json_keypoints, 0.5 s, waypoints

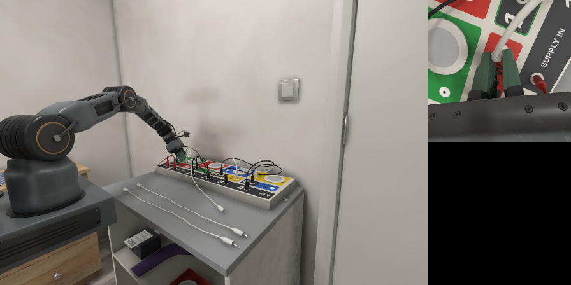R 655 178 867, 28 -45 -85, -86 -50 -2, 12. Base. Camera -15 -639 1140, 74 65 -18, 66 -75 -3
{"arm": {"points": [622.1, 232.3, 969.2, 669.0, 186.2, 867.6, 641.7, 170.3, 867.1]}, "base": [0.0, 0.0, 0.000]}

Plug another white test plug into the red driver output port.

{"arm": {"points": [621.9, 233.4, 955.9, 663.3, 182.7, 854.8, 646.0, 172.7, 854.7]}}
